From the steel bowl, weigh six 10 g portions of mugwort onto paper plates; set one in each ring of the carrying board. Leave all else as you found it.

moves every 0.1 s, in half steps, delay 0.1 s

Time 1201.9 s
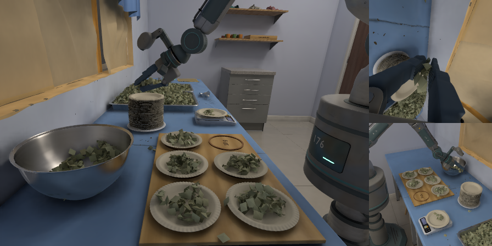C520 R458528444422559522443419516013e567416414

R564496580502516499500
R565496577502516499500
R567498575502516499500
R568498576500516500500
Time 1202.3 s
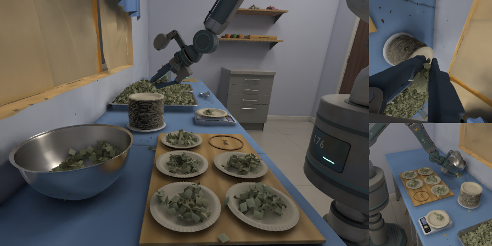C520 R470527461425559530445419522013e572414421

R572496573500516500500
R573496570500516500500
R576500567502518499500
R578504565502518499500
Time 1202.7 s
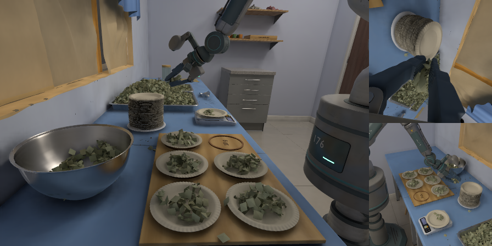C520 R483527476428559538448419528013e577411427

R578512563500516500500
R579522559500516500500
R578534554500516500500
R577540549502516499500
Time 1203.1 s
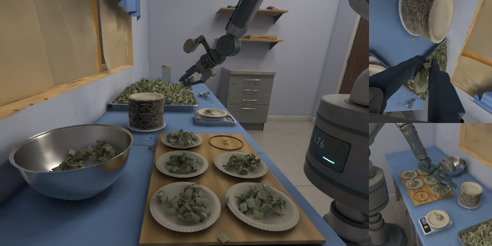C520 R498530489433559545451419533013e582410433

R576546546502516499500
R574550544502516499500
R577552541500514500500
R578552539500514500500
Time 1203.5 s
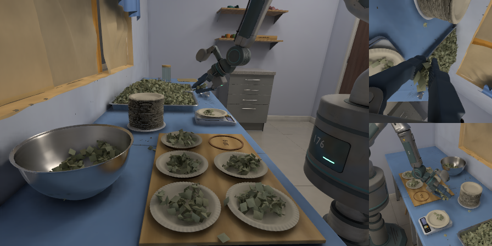C520 R513540499438559552455419538013e583415441

R577552535500516500500
R574554532500516500500
R561558524501512499500
R546560516500508497500
